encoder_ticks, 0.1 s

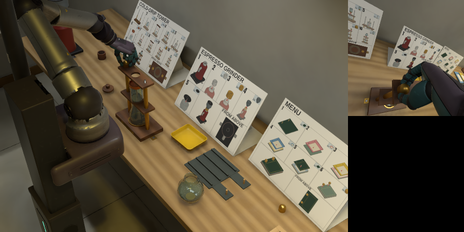R joints -94 54 -54 97 6 40 81, 418 357 290, 0 2 -100, 88 -48 0, 18, tips 16 27 125, 24 61 126, 6 60 126, -10 43 56, -22 42 50. Torso joints 824. Base. Camera -359 -1049 1377, 44 61 -65, 81 -59 0
974,2657,1437,3149,2117,2507,2975,18,16,27,125,24,61,126,6,60,126,-10,43,56,-22,42,50,824,0,0,2048

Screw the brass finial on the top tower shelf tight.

1023,2758,1401,2973,2214,2831,3223,3,18,44,120,22,53,123,6,53,122,-10,44,55,-21,42,50,824,0,0,2048
